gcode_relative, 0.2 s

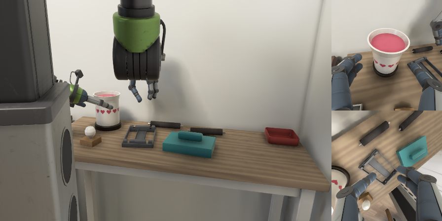R 492 -287 145, -27 -22 -94, -72 -61 34, 45, tips 0 -32 146, 12 31 147, -12 31 147. L 545 -111 107, 67 -55 -50, -64 -77 0, 108, tips 0 63 146, 12 -62 147, -12 -62 147. Base. Camera -416 -183 369, 94 -19 -29, -19 -98 2

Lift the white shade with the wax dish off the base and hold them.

T1 G91 G1 X0.0 Y0.0 Z0.0 A0.0 B0.0 C0.0 S45.6
T2 G91 G1 X13.8 Y-11.5 Z-10.7 A0.3 B0.0 C-0.3 S108.0
